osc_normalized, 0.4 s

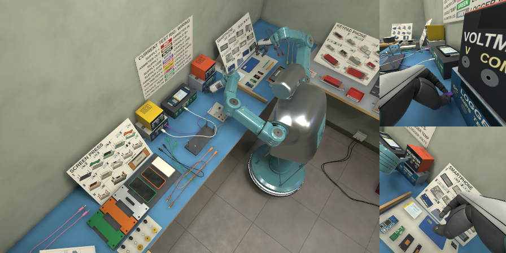R 469 -309 221, 0 4 -100, 100 -7 0, 11, tips 15 28 124, 15 65 125, 6 44 75. L 698 16 43, 62 -11 -77, -17 -99 0, 0, tips 15 -35 124, 16 -55 126, 7 -45 63. Base. Camera 187 1122 1474, 27 -46 -85, -86 -50 -1

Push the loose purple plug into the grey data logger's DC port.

[0.000, 0.000, 0.000, 0.000, 0.000, 0.000, 0.76, 0.000, 0.000, 0.000, 0.000, 0.000, 0.000, 0.000, 0.000, 0.000, 0.000, -0.022, -0.004, -0.003, -0.016, 0.000, 1.00, 0.000, -0.027, -0.007, 0.000, 0.020, -0.013, 0.000, 0.000, 0.000, 0.000, 0.000, 0.000]
